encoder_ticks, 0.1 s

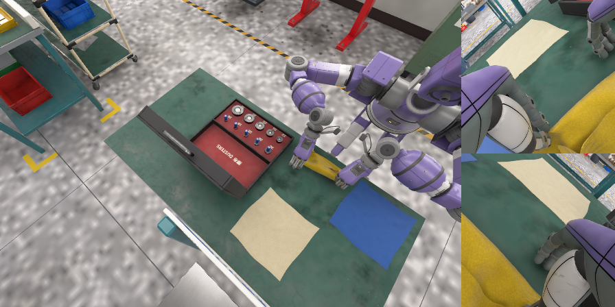R joints 111 73 -73 131 61 -71 51, 490 -223 20, 0 0 -100, 99 17 0, 59, tips 15 9 124, 21 84 125, 4 84 126, -12 85 121. L joints 129 21 -85 118 57 -88 82, 485 -54 55, 1 0 -100, -97 26 -1, 0, tips 15 -33 124, 21 -47 124, 5 -46 125, -13 -47 122. Torso joints 266. Base. Camera 1004 -182 919, -33 -30 -89, -66 76 -1
3314,2873,1220,3536,2737,1243,2633,59,15,9,124,21,84,125,4,84,126,-12,85,121,3510,2285,1076,3393,2700,1042,2979,0,15,-33,124,21,-47,124,5,-46,125,-13,-47,122,266,0,0,2048

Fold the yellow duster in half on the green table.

3311,2874,1218,3536,2733,1246,2634,59,15,10,124,21,84,125,4,84,126,-12,84,121,3510,2285,1076,3393,2700,1042,2979,0,17,-49,119,20,-39,121,5,-42,123,-13,-47,122,266,0,0,2048
